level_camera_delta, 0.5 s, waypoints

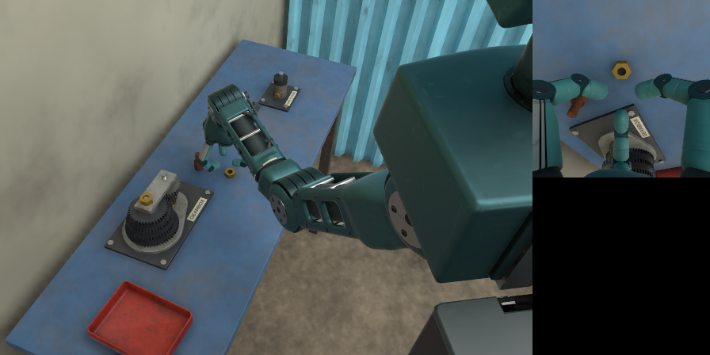R -72 846 821, 0 100 -1, 21 -1 -98, 35, tips 0 -26 136, 22 13 136, -22 13 136. Base. Camera 897, 2 74 68, 100 -3 0

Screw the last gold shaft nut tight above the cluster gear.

R508524508501499500501t500499500i500500500m500501500 B500500500
